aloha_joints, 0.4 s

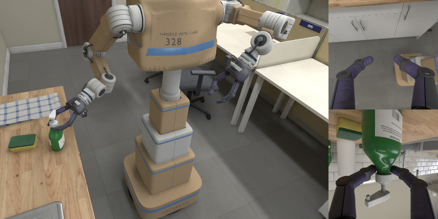R joints -47 18 4 124 63 -27 -70, 171 -615 114, 44 -85 -31, 89 46 0, 24, tips 0 -20 146, 0 20 146. L joints 94 9 -74 76 -72 14 160, 423 -47 294, -2 -60 -80, -100 4 0, 39, tips 0 29 146, 0 -27 147. Torso joints 656. Camera 960 -550 776, -69 37 -62, 43 90 7
[1.635, 0.149, -1.295, 1.318, -1.263, 0.241, 2.785, 0.31, 0.000, 0.029, 0.146, 0.000, -0.027, 0.147, -0.814, 0.311, 0.077, 2.162, 1.106, -0.475, -1.228, 0.19, 0.000, -0.020, 0.146, 0.000, 0.020, 0.146, 0.656]

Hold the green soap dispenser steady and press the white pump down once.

[1.635, 0.150, -1.295, 1.319, -1.263, 0.241, 2.785, 0.31, 0.000, 0.029, 0.146, 0.000, -0.028, 0.147, -0.814, 0.311, 0.076, 2.163, 1.107, -0.475, -1.229, 0.48, 0.000, -0.039, 0.146, 0.000, 0.038, 0.146, 0.656]
